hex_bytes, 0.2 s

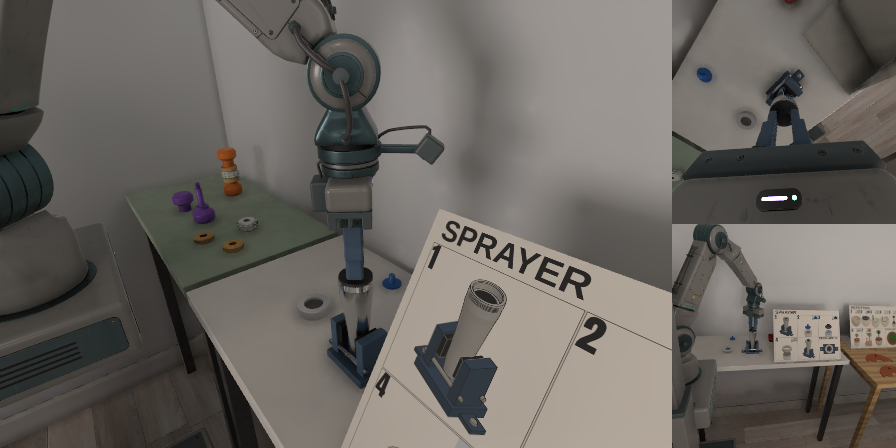R 8 249 422, 0 100 0, -8 0 -100, 19. Base. Camera 411, -3 42 91, 100 6 0

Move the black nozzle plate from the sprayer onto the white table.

8008057C6800800800E41800800800
